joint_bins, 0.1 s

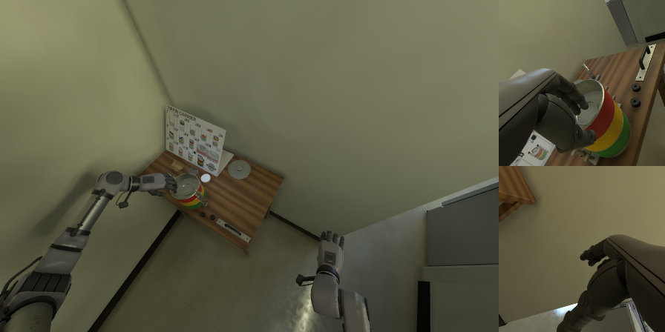R joints -29 13 132 159 54 -170, 362 -267 156, 25 -40 -88, 96 2 27, 96, tips 15 -12 123, 26 105 124, 5 106 125, -16 106 122, -40 102 103. L joints 3 51 89 94 -68 -65, 455 439 175, 11 -16 -98, -54 82 -19, 34, tips 15 -22 124, 23 -71 126, 5 -71 126, -13 -71 122, -34 -76 109. Torso joints 587. Base. Head 12 58. Camera 228 14 886, 53 11 -84, 21 -98 0

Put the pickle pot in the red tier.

128 128 128 128 128 128 255 128 128 128 128 128 128 128 128 128 128 128 128 128 128 128 134 124 129 122 119 129 93 128 128 128 128 128 128 128 128 128 128 128 128 128 128 128 128 128 128 128 128 128
